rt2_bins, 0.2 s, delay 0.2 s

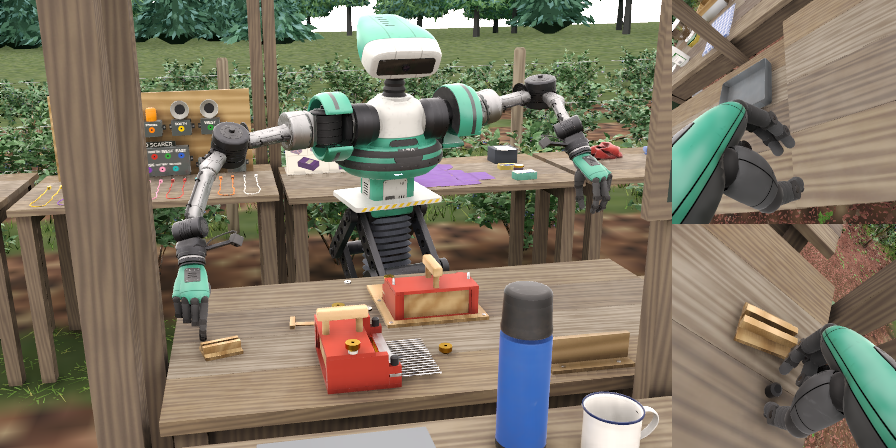R 455 -674 867, 1 0 -100, 97 -22 1, 20, tips 15 22 124, 15 72 125, 7 43 74, -10 40 66, -21 39 60. L 432 378 1008, 0 2 -100, -100 -8 0, 32, tips 15 -23 124, 24 -70 126, 6 -70 125, -10 -40 66, -21 -39 59. Base. Camera 1879 -911 1505, -90 35 -28, 37 93 -3

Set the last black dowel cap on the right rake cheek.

0 127 127 125 128 128 128 219 128 132 128 127 124 128 128 128 128 128 128 128 128 128 128 128 128 128 128 128 128 171 128 128 128 128 128 128 128 128 128 128 128 128 128 128 128 128 128 128
